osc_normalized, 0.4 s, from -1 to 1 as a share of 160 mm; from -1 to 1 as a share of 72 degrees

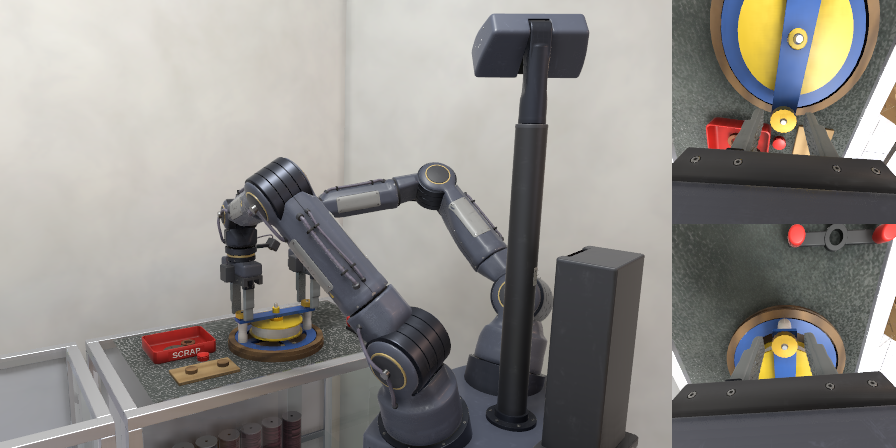R 501 16 92, 0 0 -100, -98 17 0, 48. L 540 181 91, -1 0 -100, -99 17 0, 48. Base. Camera -463 922 516, 68 -71 -18, -72 -70 1

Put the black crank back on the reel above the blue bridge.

[-0.192, -0.180, 0.126, 0.000, 0.001, 0.387, 0.08, 0.037, 0.220, 0.114, 0.001, -0.002, 0.439, 0.18, 0.000, 0.000, 0.000]
